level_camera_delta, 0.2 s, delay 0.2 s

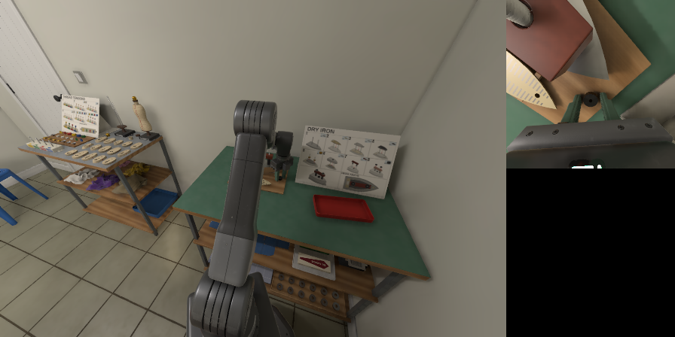R 145 581 701, -1 100 -1, 85 1 52, 36. Camera 603, 0 60 80, 100 0 0

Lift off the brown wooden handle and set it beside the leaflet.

R500493500500500500503
